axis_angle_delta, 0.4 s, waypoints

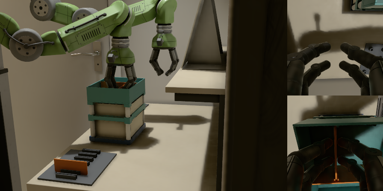R 451 24 178, -4 0 -100, -100 6 4, 7, tips 18 -11 147, 18 12 147, -18 11 147, -18 -11 146. L 568 227 209, 0 0 -100, -100 7 0, 15, tips 19 16 146, 18 -15 146, -18 -16 146, -18 16 146. Base. Camera 794 -1053 447, -23 94 -25, 97 23 -2

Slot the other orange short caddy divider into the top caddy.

right position: 0.0 0.0 0.5; rotation: 0.40 -0.91 -0.04 0.1; gripper: 1.3; thumb: 0.0 -0.2 0.0; index: 0.0 0.3 0.0; middle: 0.0 0.3 0.0; ring: 0.0 -0.3 0.0
left position: 0.0 0.0 0.0; gripper: 1.5; thumb: 0.0 0.1 0.0; index: 0.0 0.0 0.0; middle: 0.0 0.0 0.0; ring: 0.0 0.0 0.0
base: 0.0 0.0 0.0
